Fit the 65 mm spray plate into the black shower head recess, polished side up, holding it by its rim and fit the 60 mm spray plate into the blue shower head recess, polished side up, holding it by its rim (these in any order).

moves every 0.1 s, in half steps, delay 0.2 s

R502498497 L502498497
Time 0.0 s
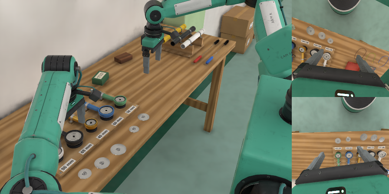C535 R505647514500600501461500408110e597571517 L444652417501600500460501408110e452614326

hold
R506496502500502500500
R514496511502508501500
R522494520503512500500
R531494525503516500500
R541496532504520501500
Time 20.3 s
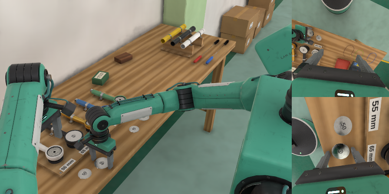C535 R459721454500600500416500554067e541672496 L433644391500600500460501408110e453608303

R533502481498500499496e511504506
R533502481
R532502482501498498496
R525502484
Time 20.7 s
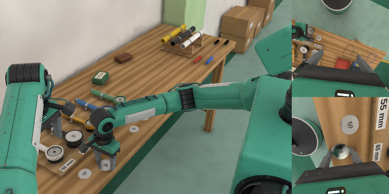C535 R464721450499600500416500554060e544673498 L433644391500600500460501408110e453608303

R517504488500500500500
R509506495
R506506499502500501500
hold
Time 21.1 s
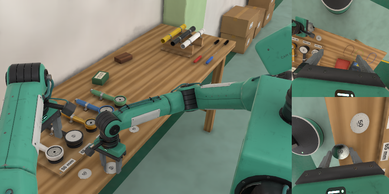C535 R468721447498600501416498554059e545674499 L433644391500600500460501408110e453608303

R504506501502500501500
R504504501
R503494500498500496500
R502480504497500495500
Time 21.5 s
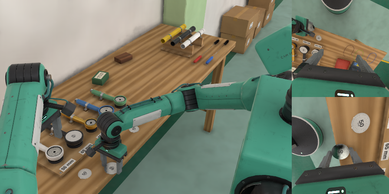C535 R468721447497600502416496553059e546674499 L433644391500600500460501408110e453608303

R497462520498500496500
R494448539
R492434555
R490428567e502456530
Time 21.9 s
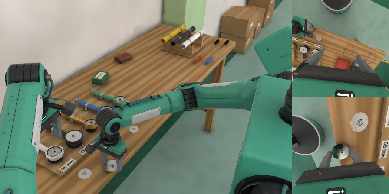C535 R468718449500600500415500553059e545673500 L433644391500600500460501408110e453608303

R487432577e503454531
R487446584e509462527
R485460593e511468524
R485474596e512474520
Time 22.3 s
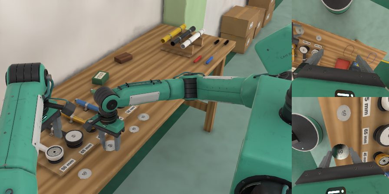C535 R466704463500600500415500553059e546664506 L433644391500600500460500408110e453608303

R485486598500502500500e512478517
R484494603e509480515
R484498603e504480511
R483496599
